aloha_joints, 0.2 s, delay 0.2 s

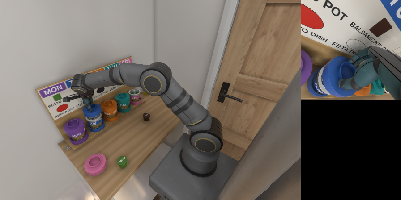R joints -18 38 5 70 -39 54 70, 617 140 1044, 0 0 -100, 87 -49 0, 41, tips 12 12 104, 18 66 105, 3 67 105. Torso joints 586. Base. Camera 2 372 1486, 53 -62 -58, -77 -64 -2
[-0.320, 0.660, 0.085, 1.219, -0.686, 0.942, 1.216, 0.51, 0.012, 0.012, 0.104, 0.018, 0.066, 0.105, 0.003, 0.067, 0.105, 0.586, 0.000, 0.000, 0.000]

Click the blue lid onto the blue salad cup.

[-0.333, 0.680, 0.072, 1.222, -0.700, 0.923, 1.246, 0.36, 0.015, 0.031, 0.101, 0.017, 0.054, 0.103, 0.004, 0.060, 0.104, 0.586, 0.000, 0.000, 0.000]
